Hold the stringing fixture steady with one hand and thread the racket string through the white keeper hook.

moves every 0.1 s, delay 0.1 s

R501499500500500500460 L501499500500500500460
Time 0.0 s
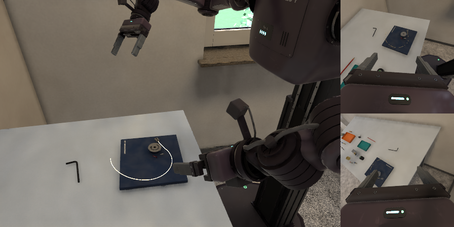C535 R455583453464567435427523564110e538557539 L513599341453564561585515551110e621535293

R502502498501499501460 L497501503499500500460
R502506495501499501460 L492504508498500499460
R502513489503498502500 L482509515496500498500
R501520482505496504500 L471513522494500497500
R501526477506494506460 L465516527493499495460
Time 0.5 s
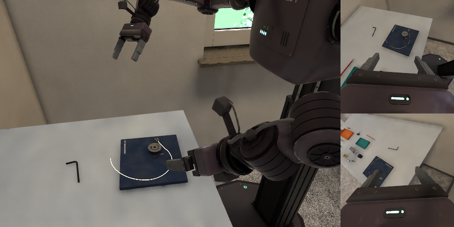C535 R455588449464568437425519563093e537556539 L507602346454567558585515550093e615541292

R501530474506494506460e485513489 L463517528492499495460
R502531473507494506460e484528483 L463518530491500495460
R503531472507493506460 L463517530491500496467
R503531472507493506460 L463517530492499496500
R503530472507493506471 L464517529492499496500
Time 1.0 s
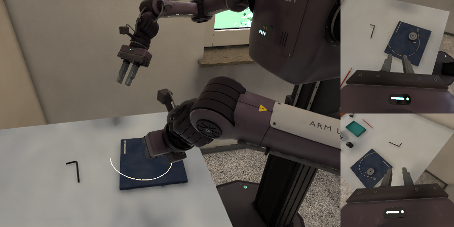C535 R455605434464572441416502554021e530563533 L485612362461579547586514548024e583560297

R502530472507493506500 L464517529492499495500
R502530472507494507500 L463517529492499495500
R502530472507494507500 L463517529492499496500
R502530474507494506500 L464516529492500496500
R502529476507493506500 L466518527492500496500
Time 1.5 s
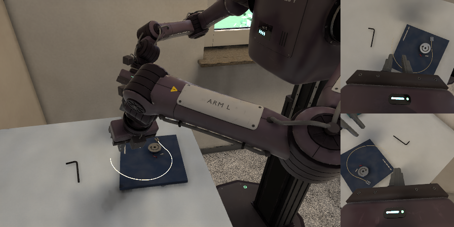C535 R456624417462576447410484541000e524578518 L462624379470589533587512547024e547563320

R502528480507493506500 L470520522492499496500
R502526484506494506500 L477523517492499496500
R502523487506495506500 L483525513493499497500
R502517491505496504500 L489521508494499498500
R501510494503497503500 L494514504496500498500
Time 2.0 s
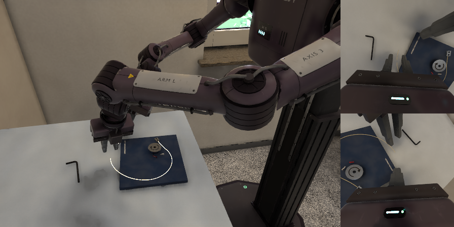C535 R456637409460577451409471529000e522583511 L450635388477595521588512546024e534559340

R501505496502498502500 L497507502498500499500
L500503500
hold
hold
hold
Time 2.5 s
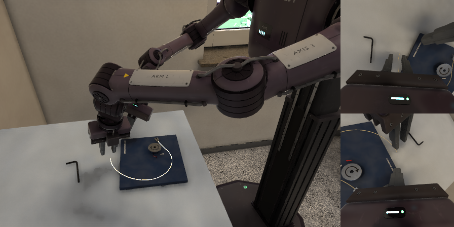C535 R456640408460578452409468526000e522584510 L448638389478596518588512546024e531558348

hold
hold
R502498500 L504498499
hold
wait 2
R501500499
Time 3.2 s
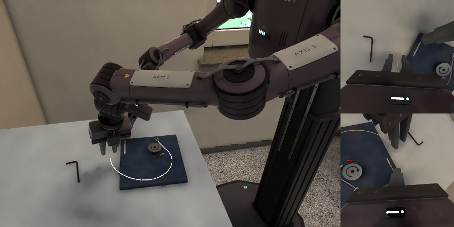C535 R457639408460578452409468526000e522584510 L448638389478596518588512546024e531558347

R502504499
R503508498
R504507498
R504505498
hold
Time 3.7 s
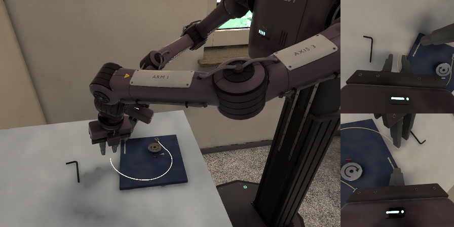C535 R457642408460578452409469526000e522585509 L448638389478596518588512546024e531558347

R502501499
R501501499
R501502499
hold
hold
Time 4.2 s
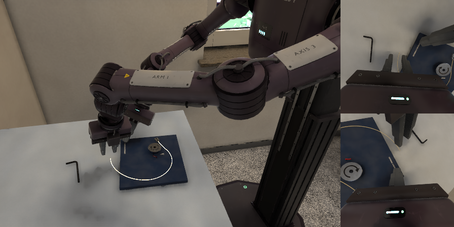C535 R458644407460578452409469526000e523585509 L448638389478596518588512546024e531558347

hold
R501500500
R501501500
R502502500
R502502499
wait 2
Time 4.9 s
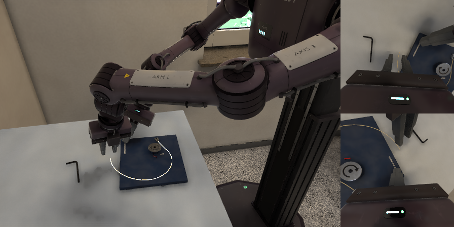C535 R458645407459578452409468526000e523585509 L448638389478596518588512546024e531558347

hold
R501502500 L502504499
L502509499
R501503500 L502514499
L501516498
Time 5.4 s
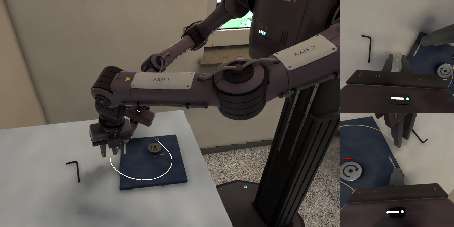C535 R458645407459578452409468526000e523585509 L449641389478596518588512546024e531559348

L501515498
L502511499
L502507500
L501503499
R501503499 L501501499
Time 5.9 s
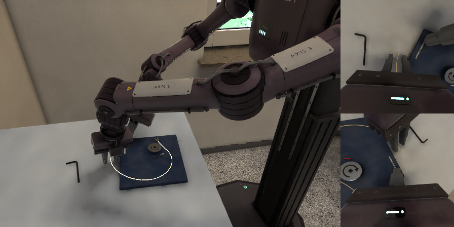C535 R458645407459577452409468526000e523585509 L449648388478596518588512546024e531561351

hold
hold
L502499499500500500476
hold
hold
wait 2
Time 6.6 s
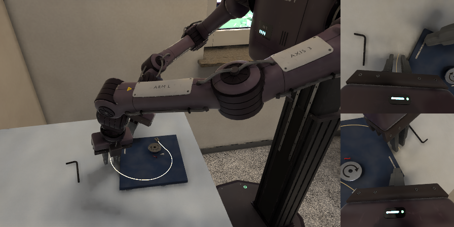C535 R458645407459578452409468526000e523585509 L449648388478596518588512546013e531562351

hold
hold
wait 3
L501497499
L501493497
L501488494500499500500
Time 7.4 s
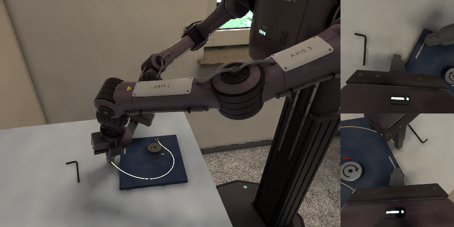C535 R458645407459578452409468526000e523585509 L448647388478596518588512546000e531561351

L501484491500497500500
L500481485500493500500
L499479479500489500500
L498479475500485500500
L498479473500483500500
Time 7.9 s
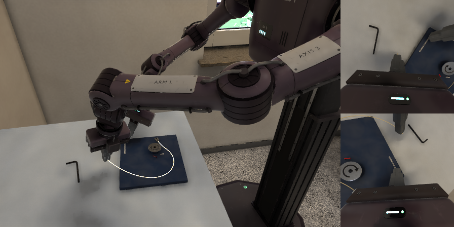C535 R458645407459578452409468526000e523585509 L448638380476596514581512557000e532559344

L499479471500483500500
L499481471500483500500
L498485470500483500500
L498490470500483500500
L498495469500482500500
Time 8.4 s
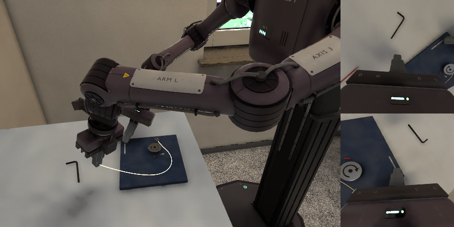C535 R458645407459578452409468526000e523585509 L446628364472596506558512580000e535556335

L498498469500482500500
L498499469500483500500
L499500469500483500500
L499500468500483500500
L499499469500483501500
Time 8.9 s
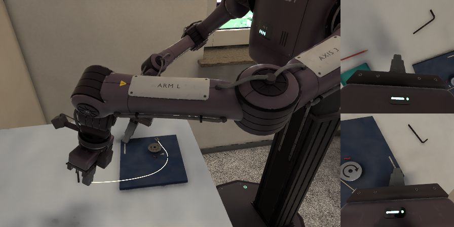C535 R458645407459578452409468526000e523585509 L445628347472596496528512595000e536555332

L499499471500483501500
L499500473500485500500
L499499480500489500500
L500499487500493500500
hold
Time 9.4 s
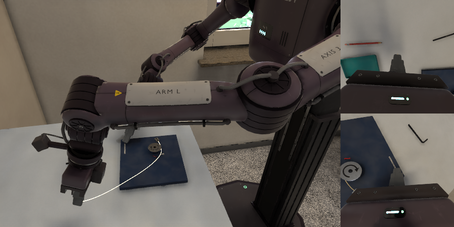C535 R458645407459578452409468526000e523585509 L444627334474596489502511599000e536553331

L502500498499499500500
hold
L501500500500500500500
L501499500
L501500500
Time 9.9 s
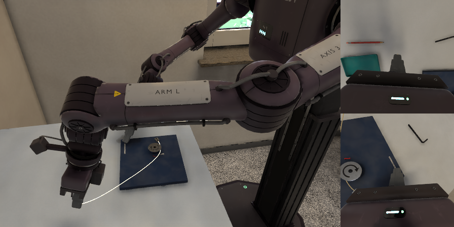C535 R458645407459578452409468526000e523585509 L444628333474596488500512599000e536553331

L498505501
L494512502
L490517503
L488519503e485498540
L489520502500500501500e486497545
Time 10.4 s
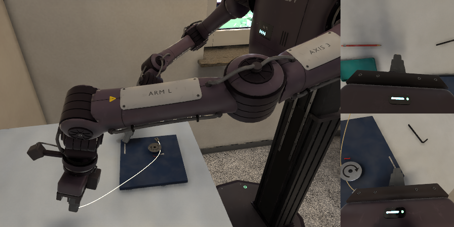C535 R458645407459578452409468526000e523585509 L439634334474596489500512599000e531553343

L496525502e492502532
L501527501e501512511
L503524499e505517499
L503516499500501500500e506516497
L503508504500503500500e505513497
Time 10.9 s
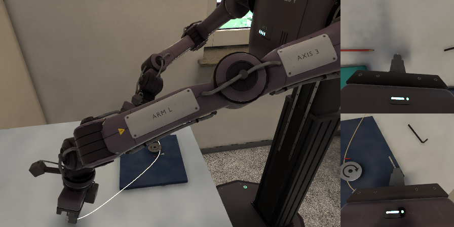C535 R458645407459578452409468526000e523585509 L437647334474596489500512599000e530556350

L503502511500505501500e506513495
L504499521500509501500e507515494
L506499529500513500500e507514496
L507499536500516500500e505512500
L507498540500518500500e503507503
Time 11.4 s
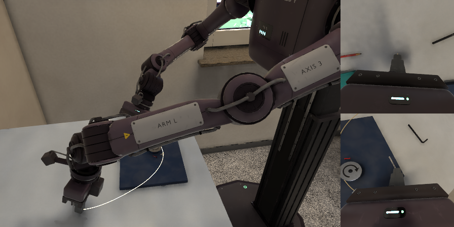C535 R458645407459578452409468526000e523585509 L438648347472596494520512597000e534566347

L507499541500519500500e500503507
L507499541501519500500
L507499540501518500500
L506499540500518500500
L506499540500518500500
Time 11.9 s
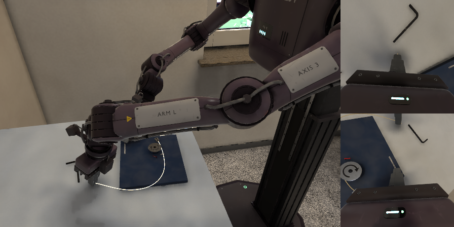C535 R458645407459578452409468526000e523585509 L440648368472596503550512586000e535568349

L506499537500517500500
L505499529501514500500
L504499519501509500500
L503499508500504500500
hold
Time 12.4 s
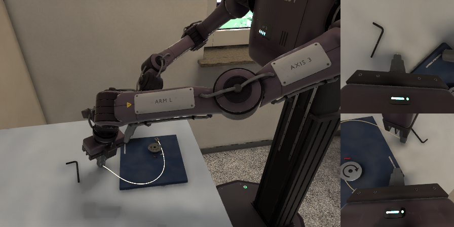C535 R458645407459578452409468526000e523585509 L442648384473596510570512570000e533567357

hold
L502499499500500500529
hold
hold
hold
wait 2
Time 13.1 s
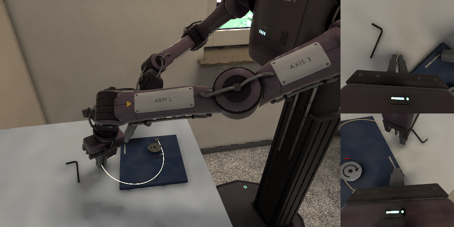C535 R458645407459578452409468526000e523585509 L442648384474596510570512570013e533567357

hold
L502497500
L502493500
R501500500 L502486499
R501496500 L503480498
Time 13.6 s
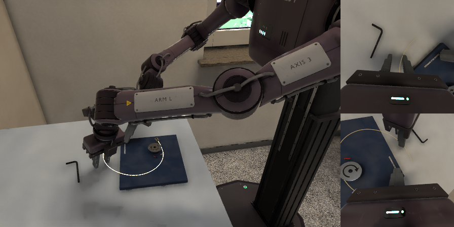C535 R458645407459578452409468526000e523585509 L442647384474596510570512570029e533567356

R502488500 L509475497
R503479500500500500529 L515472496
R507475504 L520471495
R511473508 L523472494
R514472512 L520478495
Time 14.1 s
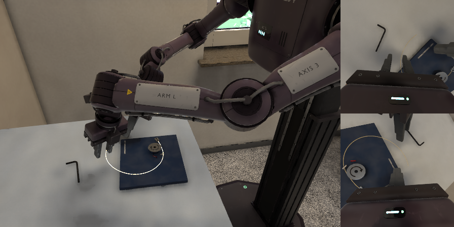C535 R459637408460578452409469526000e522583511 L447633383473596510570512570029e536569347

R517472514 L514486496e504504495
R515479512 L508493498
R510486508
R506493503500500500500
hold
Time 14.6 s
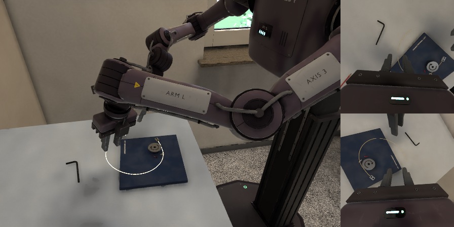C535 R466625415460578452409469526029e523577519 L453627382473596510570512570029e538571343

hold
R501499500
R501499500
hold
hold
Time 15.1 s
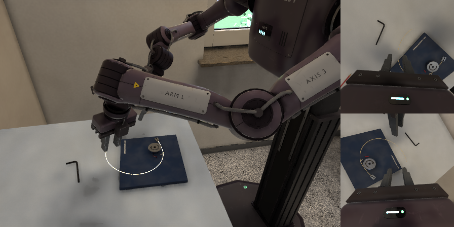C535 R466624415460578452409469526029e523577519 L453627382474596510570512570029e538571343

hold
hold
hold
hold
hold
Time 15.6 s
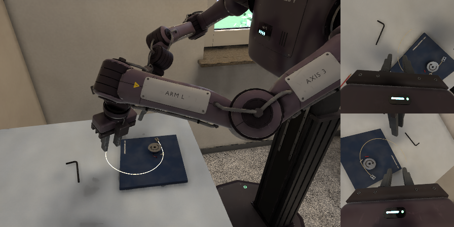C535 R466624415460578452409469526029e523577519 L453627382474596510570512570029e538571343

done
